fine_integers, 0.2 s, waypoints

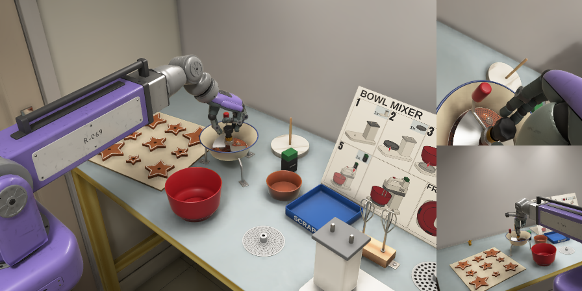R 675 41 990, -1 2 -100, 93 -36 -2, 31, tips 15 24 121, 24 70 123, 6 71 123, -8 30 76, -18 31 68. Base. Camera -107 -759 1683, 57 61 -56, 71 -71 -5
67474,4083,98963,-25783,-17586,12,3099,1540,2438,12144,2352,7021,12290,615,7054,12263,-820,3011,7561,-1804,3083,6788,0,0,0

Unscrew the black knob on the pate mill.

67590,4093,99008,-29457,-10756,29,3101,1512,2479,12156,2348,6953,12287,613,7040,12260,-828,3089,7751,-1803,3185,6976,20,2,1
